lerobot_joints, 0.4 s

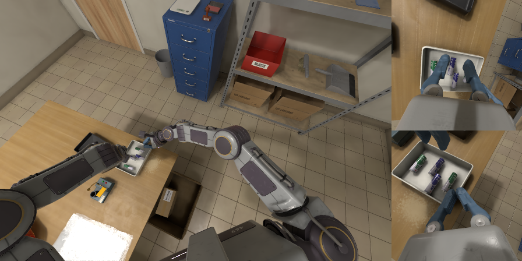R joints 90 -12 33 53 -17 -16 100, 477 143 40, 17 78 -60, 98 -5 21, 0. L joints 125 15 21 103 36 0 35, 458 249 68, 34 20 -92, 71 -69 11, 26. Torso joints 436. Base. Camera 215 -20 675, 36 -13 -92, -34 -94 0
{"right_j1.pos": 89.8, "right_j2.pos": -11.5, "right_j3.pos": 33.0, "right_j4.pos": 53.3, "right_j5.pos": -17.1, "right_j6.pos": -16.2, "right_j7.pos": 100.2, "right_grip.pos": 0, "left_j1.pos": 124.7, "left_j2.pos": 14.5, "left_j3.pos": 21.4, "left_j4.pos": 103.1, "left_j5.pos": 35.5, "left_j6.pos": -0.2, "left_j7.pos": 35.2, "left_grip.pos": 36, "t1.pos": 436.1, "forward.pos": 0.0, "left.pos": 0.0, "turn_left.pos": 0.0}

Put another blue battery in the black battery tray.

{"right_j1.pos": 89.1, "right_j2.pos": -11.8, "right_j3.pos": 32.8, "right_j4.pos": 52.7, "right_j5.pos": -16.8, "right_j6.pos": -16.1, "right_j7.pos": 100.0, "right_grip.pos": 0, "left_j1.pos": 125.2, "left_j2.pos": 13.1, "left_j3.pos": 23.0, "left_j4.pos": 105.6, "left_j5.pos": 36.8, "left_j6.pos": 0.7, "left_j7.pos": 38.2, "left_grip.pos": 36, "t1.pos": 435.3, "forward.pos": 0.0, "left.pos": 0.0, "turn_left.pos": 0.0}
